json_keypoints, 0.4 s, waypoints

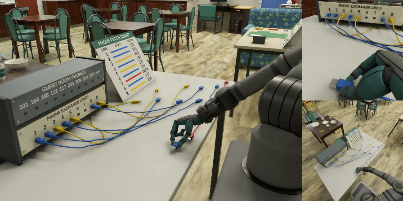R 346 -161 842, 10 66 -74, 99 -15 0, 4, tips 13 27 105, 13 51 106, 6 37 54. Base. Camera 114 560 1312, 38 -84 -39, -91 -41 0
{"arm": {"points": [333.5, -240.1, 931.2, 333.8, -158.9, 842.0, 357.7, -162.6, 842.0], "thumb": [12.7, 26.9, 104.9], "index": [13.0, 50.5, 105.6], "middle": [5.5, 36.9, 53.7]}, "base": [0.0, 0.0, 0.000]}

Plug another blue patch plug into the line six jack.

{"arm": {"points": [354.9, -248.3, 966.6, 376.2, -170.2, 877.5, 394.7, -177.8, 877.5], "thumb": [13.6, 38.2, 101.2], "index": [14.6, 39.1, 101.9], "middle": [5.5, 36.9, 53.2]}, "base": [0.0, -0.2, 0.000]}
